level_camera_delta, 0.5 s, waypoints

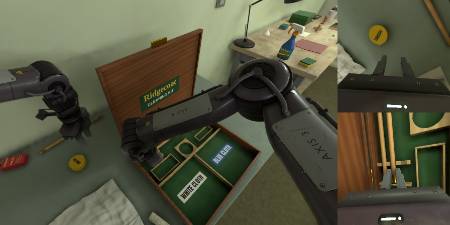R -69 585 340, 3 89 46, 65 33 -69, 11. L -321 518 357, 0 100 0, 0 0 100, 36. Base. Head 0 46. Camera 620, 0 72 69, 100 0 0

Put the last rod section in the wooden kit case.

R500500500501500500515 L500500500500500500500 B500500500 E499500
